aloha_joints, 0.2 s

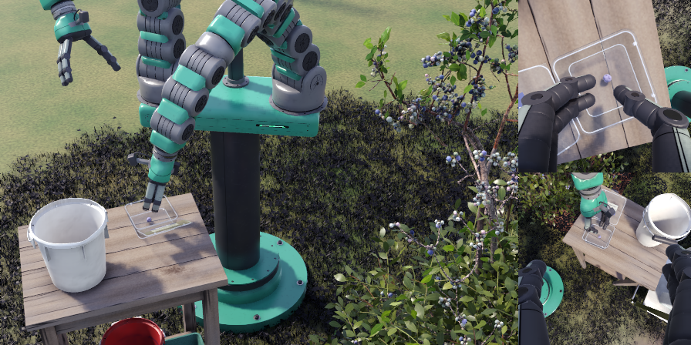R joints 18 -2 16 26 3 21 10, 501 -273 364, 45 46 -77, 82 -56 14, 126, tips 0 -75 146, 12 74 147, -12 74 147. L joints -41 13 16 19 -12 17 30, 631 -116 71, 5 -29 -96, -99 -13 -2, 19, tips 0 19 146, 12 -18 147, -12 -18 146. Camera 1993 322 1149, -81 -10 -58, -12 99 0
[-0.711, 0.234, 0.288, 0.327, -0.206, 0.304, 0.525, 0.15, 0.000, 0.019, 0.146, 0.012, -0.018, 0.147, -0.012, -0.018, 0.146, 0.317, -0.031, 0.287, 0.454, 0.059, 0.372, 0.175, 1.00, 0.000, -0.075, 0.146, 0.012, 0.074, 0.147, -0.012, 0.074, 0.147]

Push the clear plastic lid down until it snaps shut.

[-0.690, 0.218, 0.307, 0.347, -0.194, 0.276, 0.566, 0.15, 0.000, 0.018, 0.146, 0.012, -0.017, 0.147, -0.012, -0.018, 0.146, 0.317, -0.031, 0.286, 0.454, 0.059, 0.372, 0.175, 1.00, 0.000, -0.075, 0.146, 0.012, 0.074, 0.147, -0.012, 0.074, 0.147]
